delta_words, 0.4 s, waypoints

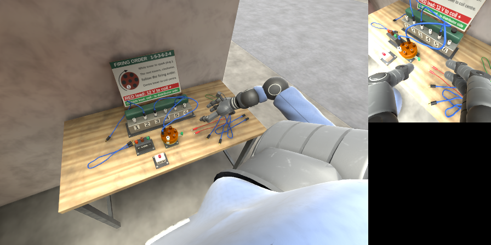R 124 653 614, -58 73 36, 53 1 85, 75, tips 0 -49 176, 15 48 178, -15 48 178. Base. Head -38 50. Camera 900, 0 77 64, 100 0 0

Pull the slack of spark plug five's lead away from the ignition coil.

R left 1 down 1 away 8 cw 2 tipleft 7 close 22t500512487i500490486m500490488
